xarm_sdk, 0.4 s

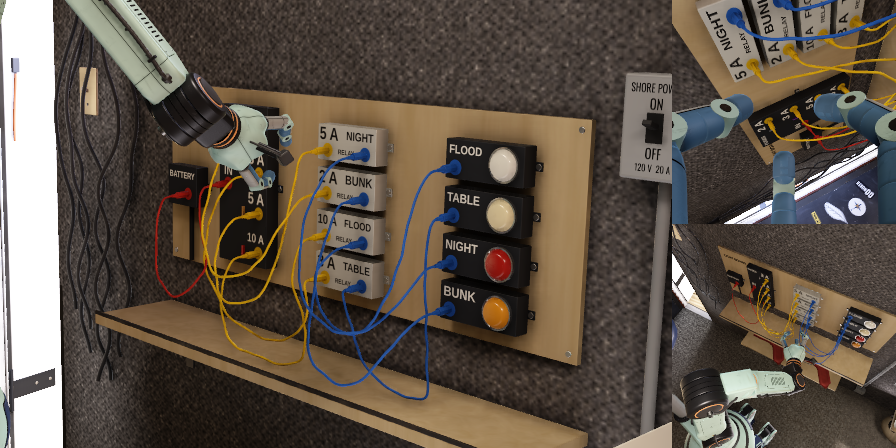R 467 6 389, 76 56 -32, -61 47 -63, 50, tips 0 -33 146, 29 16 146, -28 16 146. Base. Camera -324 -1474 583, 52 84 -18, 85 -52 2
arm.set_servo_cartesian([467.4, 6.0, 389.4, -117.1, 44.9, -73.7])
arm.set_gripper_position(298)
arm.move_thumb(0.0, -33.2, 146.4)
arm.move_index(28.5, 16.2, 146.4)
arm.move_middle(-28.4, 16.4, 146.4)
base.move(0.0, 0.0, 0.0)

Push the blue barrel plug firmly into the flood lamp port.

arm.set_servo_cartesian([471.8, -24.2, 414.0, -116.9, 39.6, -74.1])
arm.set_gripper_position(96)
arm.move_thumb(0.0, -14.2, 144.5)
arm.move_index(10.4, 6.0, 143.6)
arm.move_middle(-10.7, 6.2, 143.6)
